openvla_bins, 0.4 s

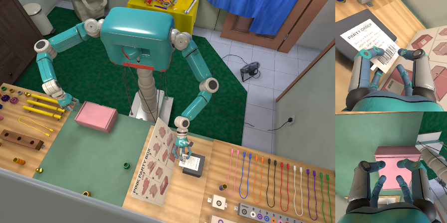R -604 -28 1245, 13 49 86, 88 -46 13, 38, tips 0 -26 123, 26 0 123, 0 26 123, -26 0 123. L 88 274 1167, 2 98 18, -24 18 -95, 43, tips 0 28 123, 28 0 123, 0 -28 123, -28 0 123. Base. Camera 1253, 1 -47 -88

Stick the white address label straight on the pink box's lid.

128 128 128 128 128 128 77 128 128 128 128 128 128 128 128 128 128 128 128 128 126 124 127 126 127 62 128 124 128 126 128 129 128 131 128 130 128 129 128 128 128
